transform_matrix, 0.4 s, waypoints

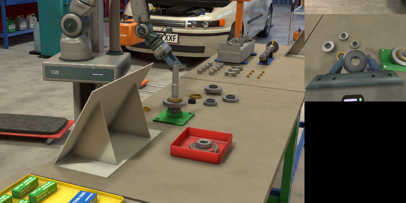R 74 476 969, 4 70 -71, 100 -7 -1, 70. Base. Camera 2010 659 1420, -94 -14 -30, -15 99 1
matrix: 0.054 0.998 0.044 0.074 0.707 -0.069 0.704 0.476 0.705 -0.007 -0.709 0.969; gripper: 0.070
base: 0.000 0.000 0.000

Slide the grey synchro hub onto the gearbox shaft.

matrix: 0.220 0.952 0.212 0.208 0.672 -0.305 0.674 0.486 0.707 -0.006 -0.707 1.068; gripper: 0.057
